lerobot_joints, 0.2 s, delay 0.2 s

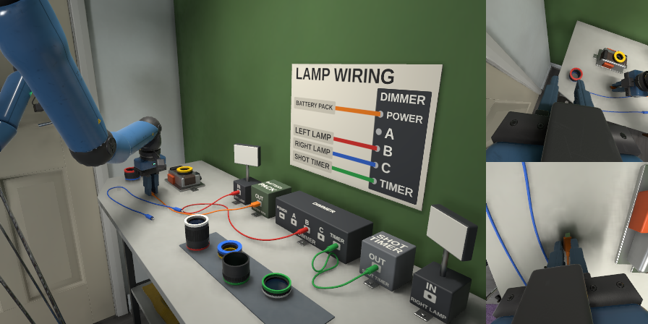R joints -28 22 70 6 -88 -53, 517 43 19, 3 12 -99, 99 -15 1, 15. L joints 29 0 137 28 -98 -26, 482 317 276, 70 -14 -70, -20 -98 0, 30. Torso joints 721. Base. Camera -183 -865 448, 77 57 -29, 59 -81 -2
{"right_j1.pos": -28.2, "right_j2.pos": 22.2, "right_j3.pos": 70.3, "right_j4.pos": 5.6, "right_j5.pos": -87.9, "right_j6.pos": -53.5, "right_grip.pos": 16, "left_j1.pos": 28.5, "left_j2.pos": 0.1, "left_j3.pos": 137.3, "left_j4.pos": 27.8, "left_j5.pos": -98.2, "left_j6.pos": -26.0, "left_grip.pos": 32, "t1.pos": 721.3, "forward.pos": 0.0, "left.pos": 0.0, "turn_left.pos": 0.0}

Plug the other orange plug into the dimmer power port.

{"right_j1.pos": -28.4, "right_j2.pos": 21.9, "right_j3.pos": 72.0, "right_j4.pos": 5.3, "right_j5.pos": -89.5, "right_j6.pos": -53.1, "right_grip.pos": 32, "left_j1.pos": 28.5, "left_j2.pos": 0.1, "left_j3.pos": 137.5, "left_j4.pos": 27.8, "left_j5.pos": -98.4, "left_j6.pos": -26.0, "left_grip.pos": 32, "t1.pos": 721.1, "forward.pos": 0.1, "left.pos": 0.1, "turn_left.pos": 0.0}
